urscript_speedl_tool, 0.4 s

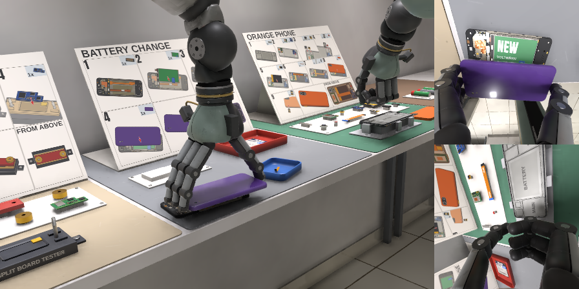R 366 223 1145, -20 86 46, 46 50 -73, 0, tips 0 0 145, 23 11 108, 0 11 108, -23 11 108. L -11 277 710, -1 100 1, 83 0 56, 126, tips 0 86 139, 23 -83 142, 0 -83 142, -23 -83 142. Camera 318, -2 27 96, 100 6 0

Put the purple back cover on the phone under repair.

speedl(in_tool([0.002, 0.000, 0.002, 0.00, 0.00, 0.00]), a=5) # right
rq_move(255) # right
set_thumb([0.000, 0.000, 0.000]) # right
set_index([0.000, 0.000, 0.000]) # right
set_middle([0.000, 0.000, 0.000]) # right
set_ring([0.000, 0.000, 0.000]) # right
speedl(in_tool([-0.004, -0.006, 0.016, 0.02, -0.01, 0.01]), a=5) # left
rq_move(0) # left
set_thumb([0.000, -0.003, 0.000]) # left
set_index([0.000, -0.003, -0.001]) # left
set_middle([0.000, 0.000, 0.000]) # left
set_ring([0.000, -0.003, -0.002]) # left
